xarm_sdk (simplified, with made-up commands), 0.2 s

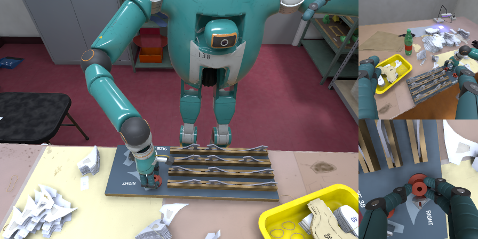R 535 -202 48, 1 11 -99, 99 -12 -1, 18, tips 0 -18 146, 12 17 147, -12 17 147. L 405 221 496, 76 -41 -50, -44 -90 7, 126, tips 0 75 145, 12 -74 147, -12 -74 147. Base. Camera 881 -97 716, -67 -4 -74, -5 100 -1
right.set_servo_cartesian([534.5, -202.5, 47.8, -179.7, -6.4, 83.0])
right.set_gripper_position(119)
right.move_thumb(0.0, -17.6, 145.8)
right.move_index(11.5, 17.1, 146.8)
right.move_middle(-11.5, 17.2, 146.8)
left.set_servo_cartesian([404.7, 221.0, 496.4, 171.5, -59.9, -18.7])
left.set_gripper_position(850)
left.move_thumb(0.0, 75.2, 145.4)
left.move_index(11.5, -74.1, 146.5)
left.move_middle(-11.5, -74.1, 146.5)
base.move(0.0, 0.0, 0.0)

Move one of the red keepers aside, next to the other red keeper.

right.set_servo_cartesian([534.6, -202.5, 47.6, -179.7, -6.3, 83.0])
right.set_gripper_position(4)
right.move_thumb(0.0, 2.9, 135.2)
right.move_index(11.5, 2.3, 140.1)
right.move_middle(-11.5, 2.3, 140.1)
left.set_servo_cartesian([404.7, 221.0, 496.5, 171.5, -59.9, -18.7])
